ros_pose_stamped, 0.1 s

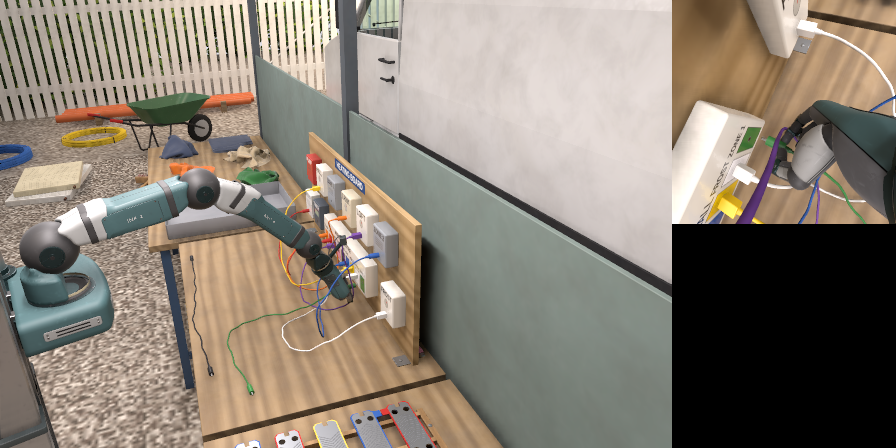R 807 -15 112, 66 49 -57, -11 -69 -72, 2, tips 17 34 107, 18 57 108, 6 45 62. Base. Camera 16 -1228 964, 49 78 -40, 84 -54 -4
pose: {position: {x: 0.8067, y: -0.0150, z: 0.1125}, orientation: {x: -0.867, y: 0.186, z: -0.305, w: 0.348}}
gripper: {position: 0.0020}
thumb: {thumb_x: 0.0170, thumb_y: 0.0338, thumb_z: 0.1067}
index: {index_x: 0.0184, index_y: 0.0569, index_z: 0.1083}
middle: {middle_x: 0.0064, middle_y: 0.0447, middle_z: 0.0624}
base: {forward: 0.0000, left: 0.0000, turn_left: 0.000}

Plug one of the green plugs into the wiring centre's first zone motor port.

pose: {position: {x: 0.8067, y: -0.0147, z: 0.1124}, orientation: {x: -0.867, y: 0.186, z: -0.305, w: 0.348}}
gripper: {position: 0.0000}
thumb: {thumb_x: 0.0181, thumb_y: 0.0404, thumb_z: 0.1041}
index: {index_x: 0.0194, index_y: 0.0508, index_z: 0.1051}
middle: {middle_x: 0.0064, middle_y: 0.0448, middle_z: 0.0623}
